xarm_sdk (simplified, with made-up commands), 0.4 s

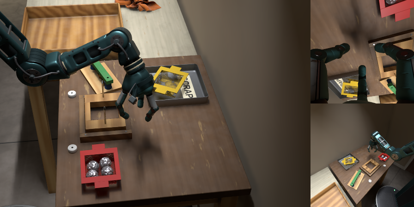R 404 -352 140, 0 0 -100, -9 100 0, 59, tips 0 -38 153, 33 19 152, -33 19 153. Base. Camera -347 -1102 1061, 57 52 -64, 69 -73 2
arm.set_servo_cartesian([403.8, -351.8, 139.8, 179.8, -0.1, -175.0])
arm.set_gripper_position(342)
arm.move_thumb(0.0, -37.9, 152.5)
arm.move_index(32.9, 19.0, 152.5)
arm.move_middle(-33.0, 19.1, 152.6)
base.move(0.0, 0.0, 0.0)

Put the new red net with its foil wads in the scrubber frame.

arm.set_servo_cartesian([404.4, -351.2, 139.8, 179.8, -0.1, -174.9])
arm.set_gripper_position(341)
arm.move_thumb(0.0, -38.2, 152.5)
arm.move_index(32.9, 19.2, 152.4)
arm.move_middle(-33.0, 19.2, 152.7)
base.move(-89.5, 3.4, -4.6)
